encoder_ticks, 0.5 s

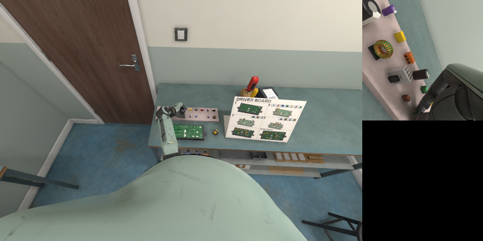R joints -26 22 62 -47 -58 23, 697 138 32, 12 -56 -82, 99 15 4, 0, tips 19 48 149, 22 67 151, 8 53 80, -13 49 72. Torso joints 767. Base. Camera 98 16 913, 52 12 -84, 23 -97 0
1749,2301,2751,1512,1383,2305,0,19,48,149,22,67,151,8,53,80,-13,49,72,767,0,0,2048

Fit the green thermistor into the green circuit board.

1707,2225,2926,1529,1280,2262,0,21,56,146,24,57,148,8,54,76,-13,50,68,767,0,0,2048
